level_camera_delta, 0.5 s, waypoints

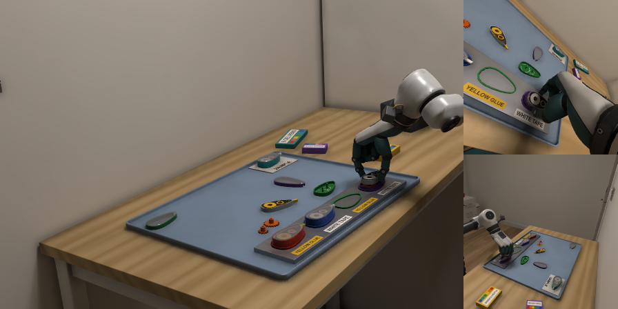R 274 502 1314, 0 100 0, -76 0 65, 17, tips 15 25 124, 15 69 125, 7 44 64, -10 42 57, -22 41 52. Base. Camera 546, -2 31 95, 100 8 0

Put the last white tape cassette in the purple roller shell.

R500505500500500500485t500507498i501493498m500500500r500500500l501500500 B500500500
